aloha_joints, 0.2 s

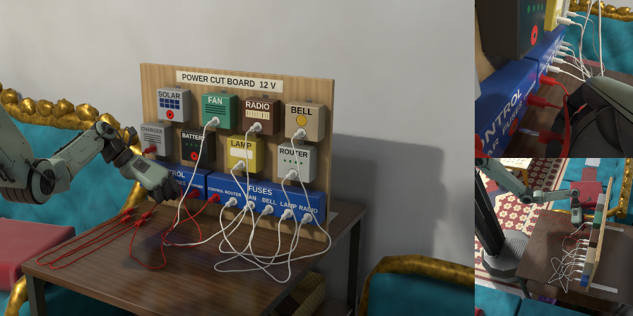R joints -17 29 69 -45 -90 116, 736 36 74, 43 -5 -90, -6 -100 3, 0, tips 22 43 128, 25 70 131, 8 55 75, -14 52 67. Torso joints 645. Base. Camera -471 -949 694, 81 50 -31, 52 -85 -1
[-0.304, 0.505, 1.197, -0.781, -1.563, 2.030, 0.00, 0.022, 0.043, 0.128, 0.025, 0.070, 0.131, 0.008, 0.055, 0.075, -0.014, 0.052, 0.067, 0.645, 0.000, 0.000, 0.000]

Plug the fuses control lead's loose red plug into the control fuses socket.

[-0.300, 0.524, 1.167, -0.779, -1.554, 2.035, 0.00, 0.024, 0.054, 0.123, 0.027, 0.058, 0.125, 0.008, 0.055, 0.074, -0.014, 0.052, 0.066, 0.645, 0.000, 0.000, 0.000]
